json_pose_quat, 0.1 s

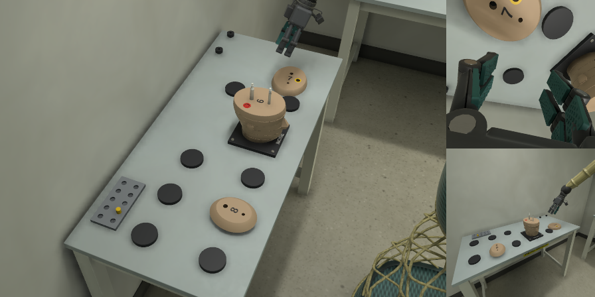R 714 -428 965, 28 33 -90, -22 94 27, 70. Base. Camera 483 945 1932, 21 -65 -73, -95 -31 0
{"arm": {"position": [0.714, -0.428, 0.965], "rotation": [0.160, -0.090, 0.971, 0.155], "gripper": 0.070}, "base": [0.000, 0.000, 0.000]}

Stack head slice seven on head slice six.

{"arm": {"position": [0.705, -0.438, 0.932], "rotation": [0.108, -0.204, 0.969, 0.092]}}
